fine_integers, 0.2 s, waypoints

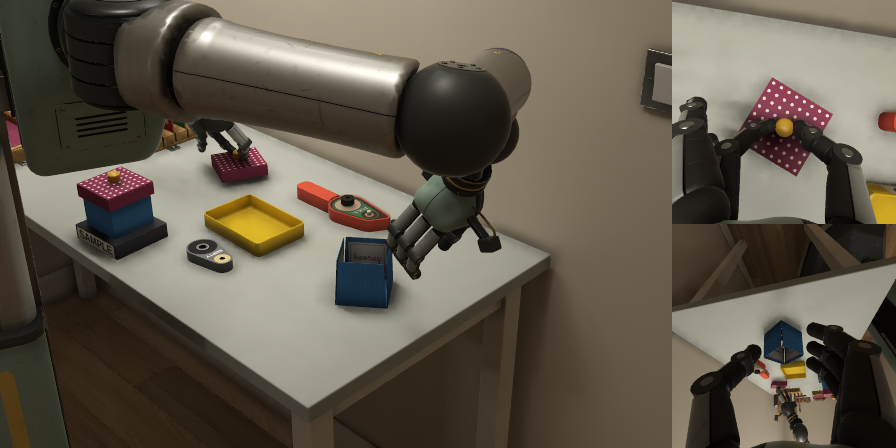R 457 -154 156, -11 42 -90, -97 -26 0, 53, tips 0 -36 145, 23 34 147, 0 34 147, -23 34 147. L 359 500 53, 43 20 -88, 44 -90 1, 16, tips 0 18 144, 23 -89 140, 0 -15 146, -23 -87 141. Base. Camera -46 -1150 807, 30 82 -48, 93 -36 -2
45666,-15392,15555,-22357,17146,5119,5254,0,-3606,14494,2303,3418,14679,0,3418,14679,-2303,3388,14663,35891,50030,5333,-28793,-6713,-7288,1612,0,1846,14405,2303,-8895,13979,0,-1536,14578,-2303,-8733,14107,0,0,0

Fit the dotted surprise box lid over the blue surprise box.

45631,-15423,15571,-22326,17164,5117,5250,0,-3567,14484,2303,3427,14673,0,3428,14673,-2303,3416,14665,37437,48318,8537,-28943,-6352,-7308,113,0,1006,14112,2303,-8395,14279,0,-309,14141,-2303,-8998,13997,-1,3,0
